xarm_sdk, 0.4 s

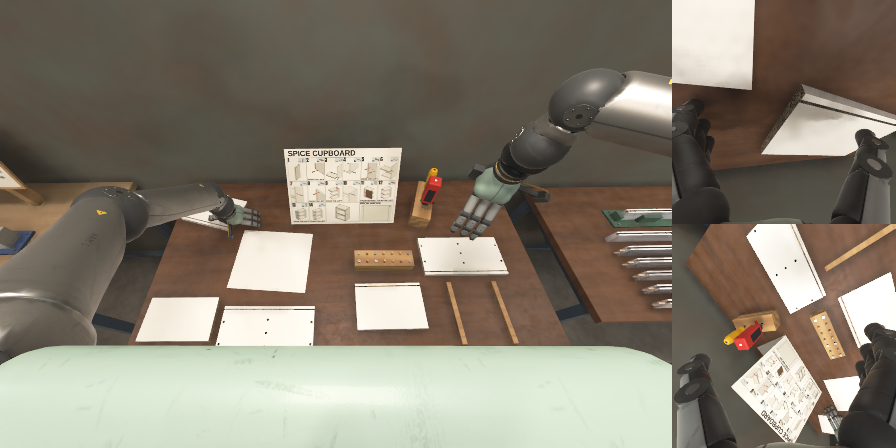R 504 -347 364, 25 -8 -97, -86 43 -26, 126, tips 0 -92 134, 23 90 136, 0 90 136, -23 90 136. L 670 405 31, 37 20 -91, -10 98 18, 126, tips 0 91 135, 23 -90 137, 0 -89 137, -23 -89 137. Base. Head 0 57. Camera 125 0 854, 54 0 -84, 0 -100 0
right.set_servo_cartesian([504.4, -347.3, 364.1, -165.2, 2.4, -116.0])
right.set_gripper_position(850)
right.move_thumb(0.0, -92.1, 134.3)
right.move_index(23.0, 90.1, 136.1)
right.move_middle(0.0, 90.4, 135.9)
right.move_ring(-23.0, 90.1, 136.1)
left.set_servo_cartesian([670.0, 405.5, 31.3, 168.9, 22.6, -178.6])
left.set_gripper_position(850)
left.move_thumb(0.0, 90.5, 135.3)
left.move_index(23.0, -89.7, 136.8)
left.move_middle(0.0, -88.7, 137.5)
left.move_ring(-23.0, -88.7, 137.4)
base.move(0.0, 0.0, 0.0)
head.move(0.0, 57.3)

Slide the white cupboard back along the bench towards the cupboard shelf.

right.set_servo_cartesian([504.4, -347.5, 364.0, -165.2, 2.4, -116.0])
right.move_thumb(0.0, -92.6, 133.5)
right.move_index(23.0, 90.7, 136.0)
right.move_middle(0.0, 89.9, 136.2)
right.move_ring(-23.0, 90.6, 135.5)
left.set_servo_cartesian([666.4, 405.1, 25.9, 168.5, 22.5, -178.8])
left.move_thumb(0.0, 90.4, 134.7)
left.move_index(23.0, -88.5, 137.0)
left.move_middle(0.0, -88.6, 137.6)
left.move_ring(-23.0, -88.7, 137.5)
base.move(0.0, 0.2, 0.0)
